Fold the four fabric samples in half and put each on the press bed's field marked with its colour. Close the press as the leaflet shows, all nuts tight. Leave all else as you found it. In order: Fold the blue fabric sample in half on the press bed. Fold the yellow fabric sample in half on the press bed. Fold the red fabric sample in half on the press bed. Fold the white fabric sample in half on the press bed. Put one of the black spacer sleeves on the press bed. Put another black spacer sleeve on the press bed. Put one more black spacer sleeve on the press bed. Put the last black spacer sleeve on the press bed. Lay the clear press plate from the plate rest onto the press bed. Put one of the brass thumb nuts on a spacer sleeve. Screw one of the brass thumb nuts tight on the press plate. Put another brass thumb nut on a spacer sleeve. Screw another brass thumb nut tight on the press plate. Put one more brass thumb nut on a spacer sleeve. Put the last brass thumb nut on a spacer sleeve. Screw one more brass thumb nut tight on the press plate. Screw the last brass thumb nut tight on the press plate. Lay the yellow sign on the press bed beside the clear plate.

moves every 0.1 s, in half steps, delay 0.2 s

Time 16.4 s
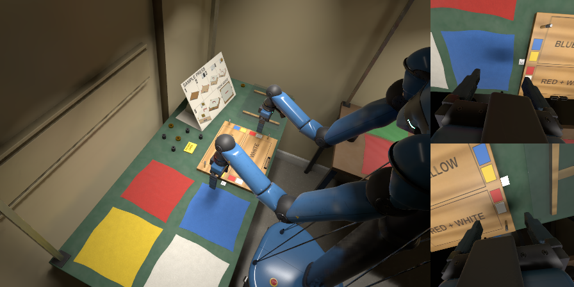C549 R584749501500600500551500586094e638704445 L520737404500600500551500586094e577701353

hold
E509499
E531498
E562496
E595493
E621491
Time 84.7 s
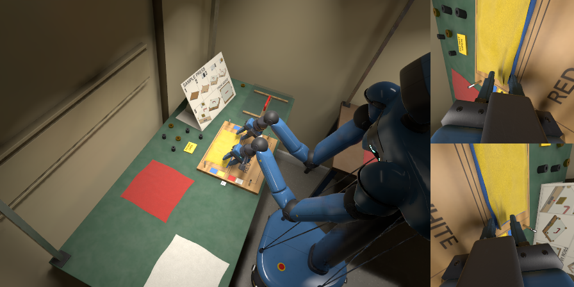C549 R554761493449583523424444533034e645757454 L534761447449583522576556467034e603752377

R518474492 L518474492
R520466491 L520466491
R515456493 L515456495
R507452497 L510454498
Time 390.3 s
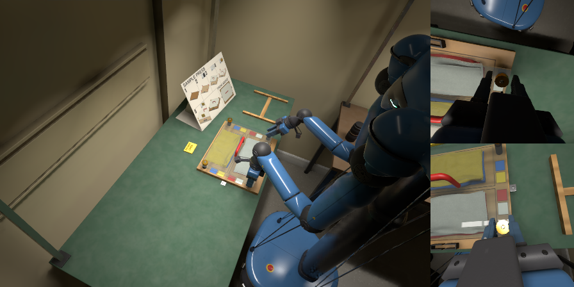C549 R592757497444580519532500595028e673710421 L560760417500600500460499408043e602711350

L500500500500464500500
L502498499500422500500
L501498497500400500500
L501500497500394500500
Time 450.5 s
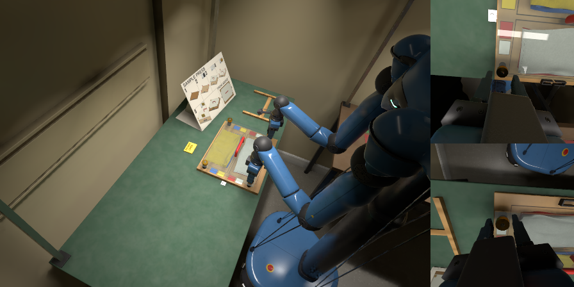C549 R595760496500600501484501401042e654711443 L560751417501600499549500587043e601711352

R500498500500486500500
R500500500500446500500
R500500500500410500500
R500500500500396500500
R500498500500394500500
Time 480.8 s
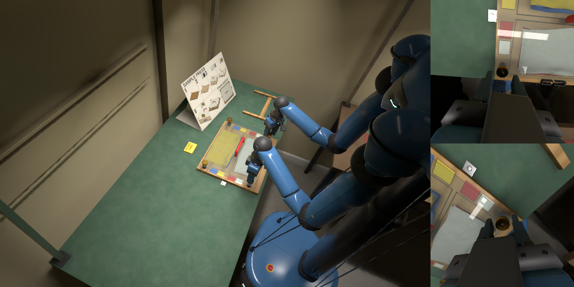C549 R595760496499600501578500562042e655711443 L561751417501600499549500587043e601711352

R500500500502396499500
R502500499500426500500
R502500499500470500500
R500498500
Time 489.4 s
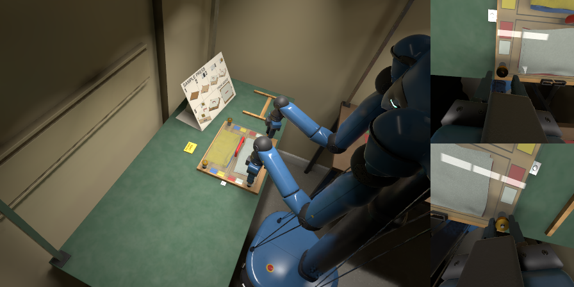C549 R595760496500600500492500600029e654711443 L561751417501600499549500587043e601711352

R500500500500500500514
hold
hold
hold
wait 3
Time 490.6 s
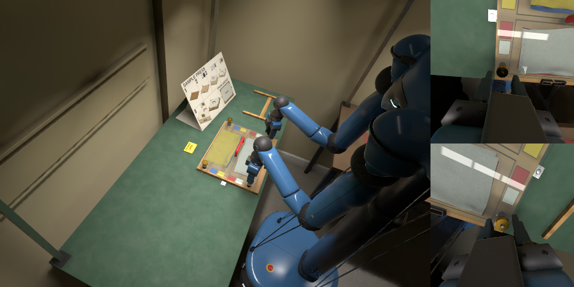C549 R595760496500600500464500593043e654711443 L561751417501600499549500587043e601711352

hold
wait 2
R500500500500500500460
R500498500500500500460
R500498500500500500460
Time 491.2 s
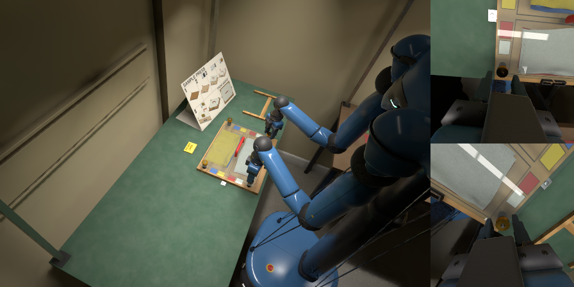C549 R595760496500600500459500591043e654711443 L561751417501600499549500587043e601711352

R500500500500500500462
R500500500
hold
hold
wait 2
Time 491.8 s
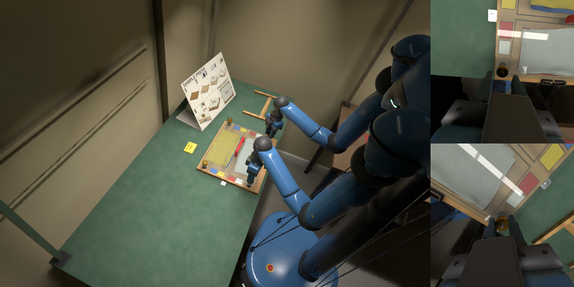C549 R595760496500600500459500591028e654711443 L561751417501600499549500587043e601711352

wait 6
R500500500500502500500
R500500500500510500500
R500500500500518500500
R500500500500522500500
R500500500500522500500
R500500500500520500500
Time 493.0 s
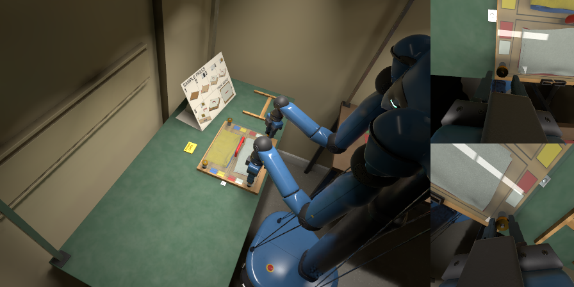C549 R595760496500600500468500595028e654711443 L561751417501600499549500587043e601711352

R500500500500522500500
R501500502500524500500
R500500500500518500500
R500500500500512500500
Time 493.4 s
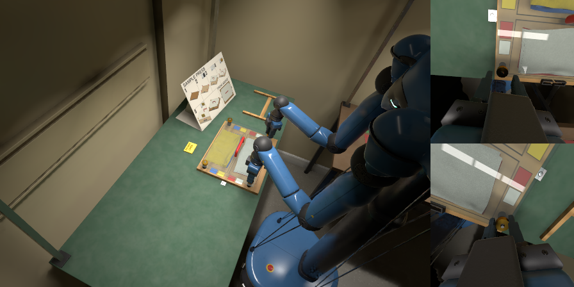C549 R595760496500600500485500599028e654711443 L560751417501600499549500587043e601711352

R500500500500510500500
R500500500500510500500
R500500500500498500500
hold
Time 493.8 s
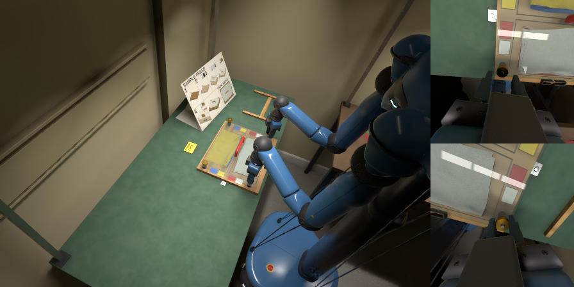C549 R595760496500600500491500600029e654711443 L561751417501600499549500587043e601711352

hold
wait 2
R500500500500500500514
hold
hold
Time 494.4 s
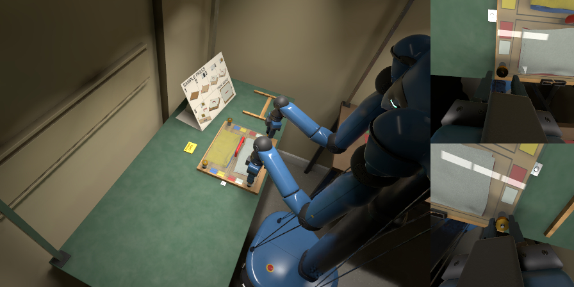C549 R595760496500600500489500599028e654711443 L561751417501600499549500587043e601711352

hold
hold
hold
R500484500500500500540 L495500496
R500470500500500500540 L489498493500498500500
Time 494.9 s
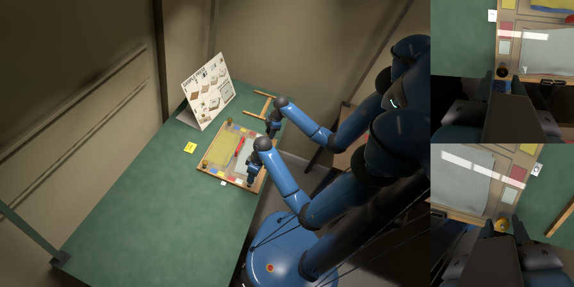C549 R595760496500600500489500599042e654711443 L560751417501600499549500587043e601711352

R497460499500504500530 L483498487500496500500
R493456500500512500500 L477496486501496502500
R474460500500522500500 L476496484501496502500
R457468498500528500500 L479498485
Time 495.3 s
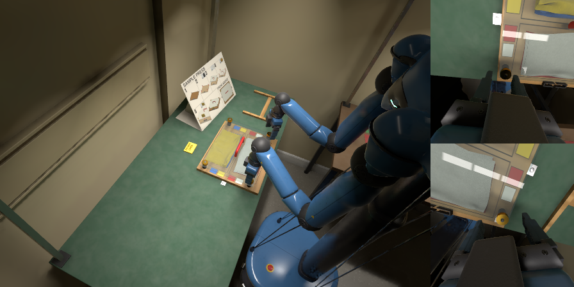C549 R594752496499600500494500600086e653711444 L557751415501600499547500588043e601711351

R442474498500530500500 L480498486500496500500
R435480497499532498500 L478498487
R438482498500532500500 L481498488500498500500
R445484498500532500500 L483498487501498502500
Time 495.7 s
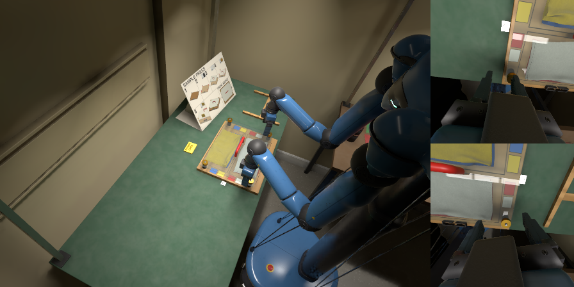C549 R582746495500600500517500599086e644709450 L552750411501600500545500589043e600711351

R450484498498532501500 L484496489501498502500
R450486498498530501500 L485496491498496501500
R448488499500530500500 L486498492
R448490499500530500500 L488500491500498500500
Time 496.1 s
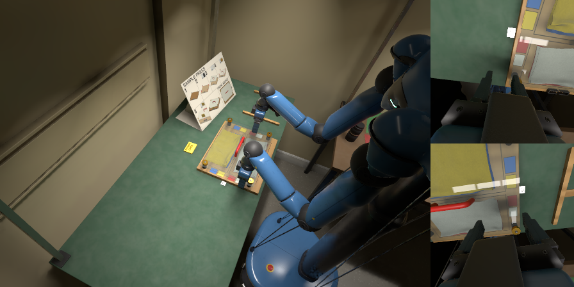C549 R570743495500600500540500592086e635706454 L548750409500600500543500590043e600711351

R454492498501528502500 L488498491
R461492498501524502500 L491498494501498502500
R471494499500516500500 L494498494
R480498498500512500500
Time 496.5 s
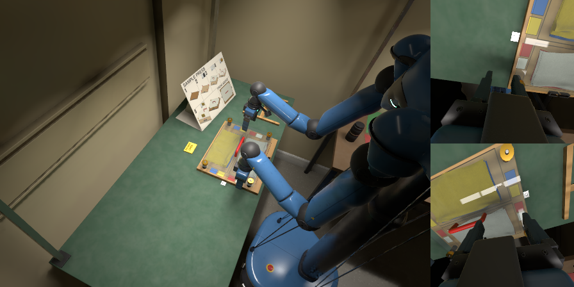C549 R560741495500600500559500581086e627702456 L546749407500600500542500591043e599711351

R488498500 L499500498
hold
hold
hold
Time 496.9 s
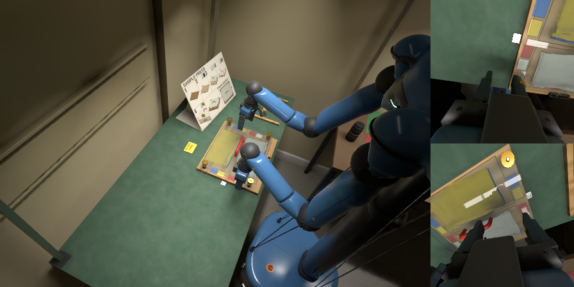C549 R557741495500600500563500578086e625701457 L545750407500600500541500591043e599711351

L500498500 B501500501
B505500505
B511501510
B517501516
B521501520
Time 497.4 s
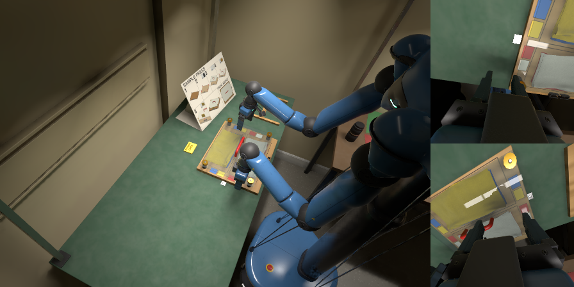C549 R554741494500600500562500579086e621701458 L543749406499600500540500592043e598711351

B525502524
B529503528
B532502531
B533502533
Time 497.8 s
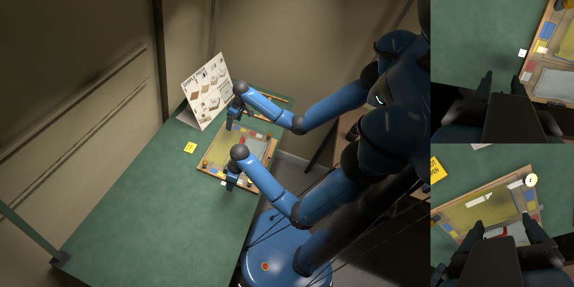C549 R535741492500600500556500583086e606701460 L531749403500600500533500594043e590711352

B534503533
B535503533
B534503533
B531503531
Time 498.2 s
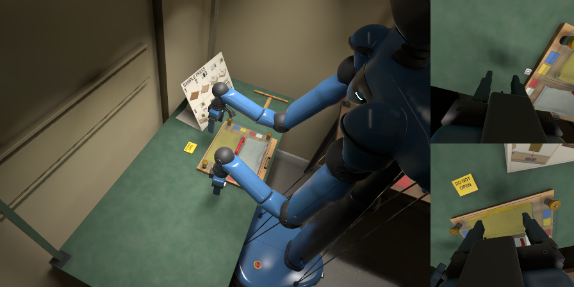C549 R511741486500600500547500588086e584701462 L516749398500600500523500597043e579711353

B528502528
R504498499 B525501524
B521501520
B516501516
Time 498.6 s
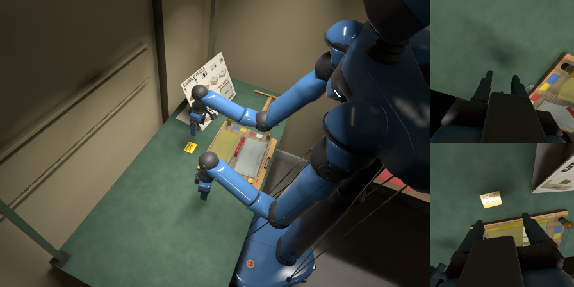C549 R490741479500600500539500592086e566701462 L503750391500600500515500599043e570711353

B511501511
hold
hold
hold
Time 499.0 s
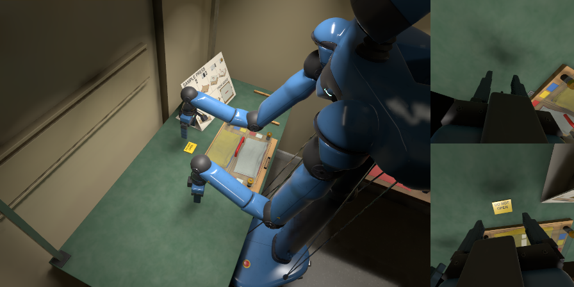C549 R482741476500600500536500593086e559701461 L498750389500600500511500599043e567711352

hold
hold
hold
hold
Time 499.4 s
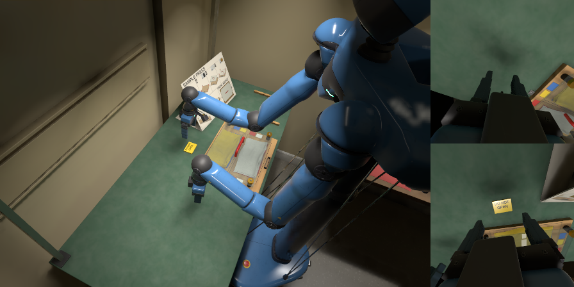C549 R483741476500600500536500593086e559701461 L499749389499600500511500599043e567711352

hold
hold
R502512500499500496500
R502528500496500493500
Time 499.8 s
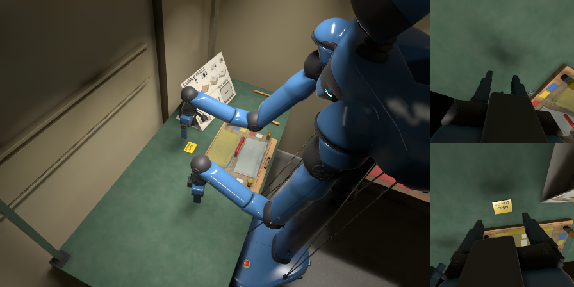C549 R483741476500600500536500593086e559701461 L498749389500600500511500599043e567711352

R502544500495500489500
R502558500495500487500
R502564500494500485500
R504564499494500483500
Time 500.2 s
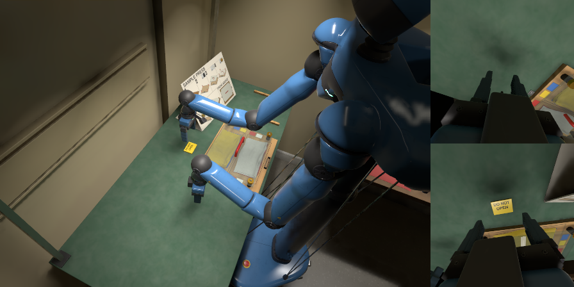C549 R483751476508600497536500593086e556700462 L499749389500600500511500599043e567711352

R504562499494500483500
R502560500494500485500
R502544500496500491500
R502526500497500495500
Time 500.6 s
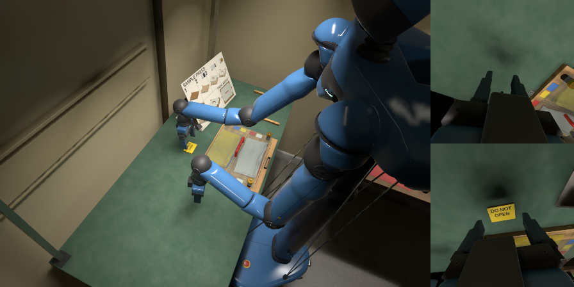C549 R484766476522597492536500593086e548694464 L499749389500600500511500599043e567711352

R502512500
hold
hold
hold
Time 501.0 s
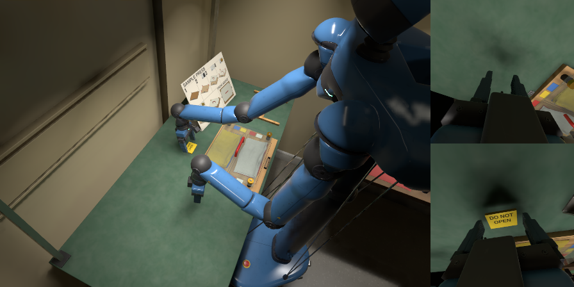C549 R484769476524597491536500593086e546693465 L499749389500600500511500599043e567711352

R500502500
R498504500
R498506500
R500508498
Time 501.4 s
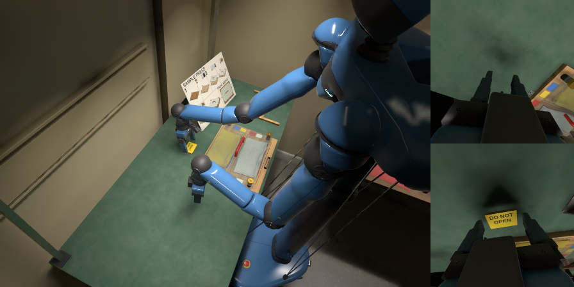C549 R484769476524597491536500593086e546692465 L499749389500600500511500599043e567711352

R501508498
R500506500500502500500
R500508500
R500506500
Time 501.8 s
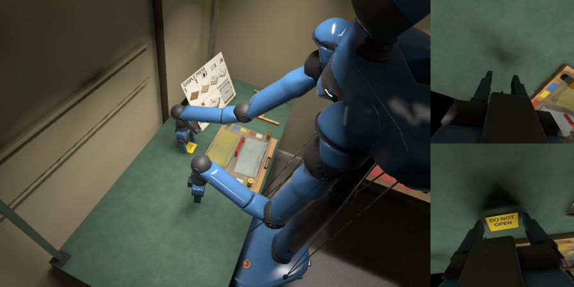C549 R484771476524597491537500593086e545692465 L499749389500600500511500599043e567711352

R500504500
hold
R500500500
hold
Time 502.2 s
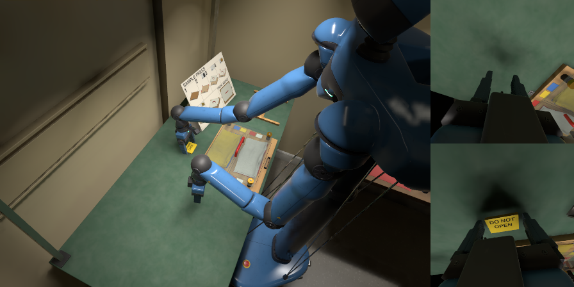C549 R484772476524597490537500593086e544691465 L499749389500600500511500599043e567711352

hold
R500500500500500500461
hold
hold
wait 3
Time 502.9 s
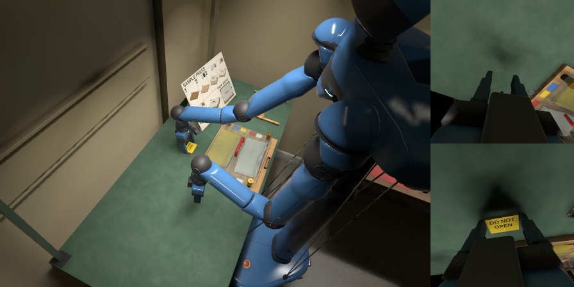C549 R484772476524597490537500593069e544691465 L499749389500600500511500599043e567711352

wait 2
R500484500
R500468500
R500460500501498506500
R501456498503496514500
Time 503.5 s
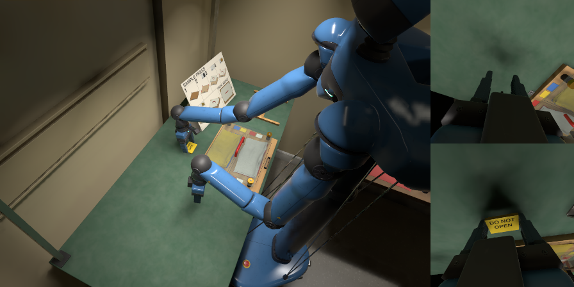C549 R484770476524597491537500593069e546692465 L498749389500600500511500599043e567711352

R505452497505496519500
R509454494504496524500
R512456491504496526500
R514458490507496527500
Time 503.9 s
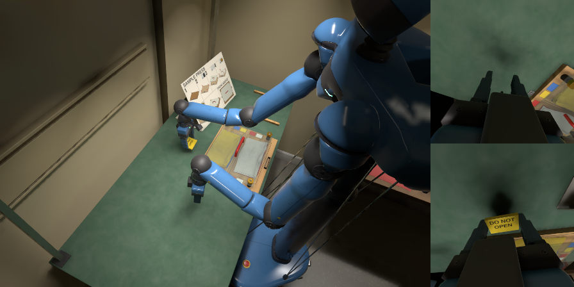C549 R484760475512599494535502594069e557700462 L498749389500600500511500599043e567711352

R512464491507494527500
R510466489505494528500
R510466489505496528500
R512468489505496528500
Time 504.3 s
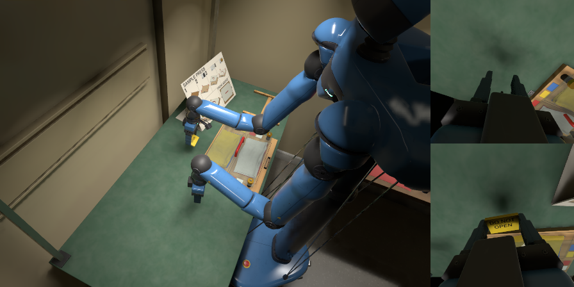C549 R487751473491600498530505595069e571707459 L499749389500600500511500599043e567711352

R512470489504496526500
R513470487507494527500
R513470485507494527500
R515474484505496528500
